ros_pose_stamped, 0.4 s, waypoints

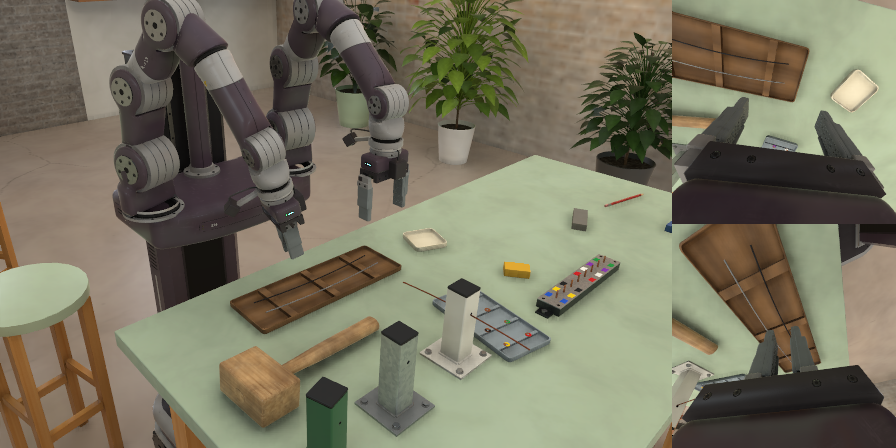R 354 -39 944, 3 24 -97, -97 25 3, 21. L 410 161 993, 0 0 -100, 0 100 0, 94. Base. Camera 1143 -645 1491, -66 61 -45, 67 74 1
right_pose: {position: {x: 0.3544, y: -0.0390, z: 0.9441}, orientation: {x: -0.608, y: 0.785, z: 0.086, w: 0.087}}
right_gripper: {position: 0.0214}
left_pose: {position: {x: 0.4100, y: 0.1607, z: 0.9926}, orientation: {x: 0.000, y: -1.000, z: 0.000, w: 0.001}}
left_gripper: {position: 0.0940}
base: {forward: 0.0000, left: 0.0000, turn_left: 0.000}

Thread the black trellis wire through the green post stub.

right_pose: {position: {x: 0.3592, y: -0.0035, z: 0.9069}, orientation: {x: -0.686, y: 0.713, z: 0.099, w: 0.101}}
right_gripper: {position: 0.0154}
left_pose: {position: {x: 0.4101, y: 0.1606, z: 0.9926}, orientation: {x: 0.000, y: -1.000, z: 0.000, w: 0.000}}
base: {forward: 0.0002, left: -0.0002, turn_left: 0.000}
